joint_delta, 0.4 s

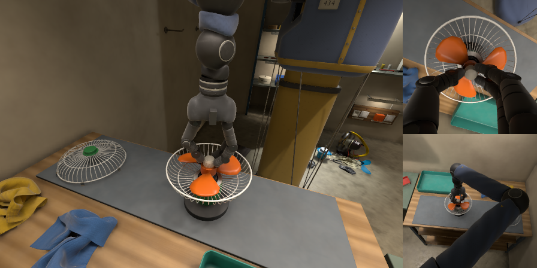R joints 96 42 -111 99 -72 1 31, 773 -274 184, -1 1 -100, -42 91 1, 20, tips 0 -23 176, 15 18 177, -15 22 177. Torso joints 865. Base. Camera 1147 -139 490, -79 -34 -51, -41 91 4

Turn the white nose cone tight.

R465505550495463483937484t500514494i500491497m500487496 T502
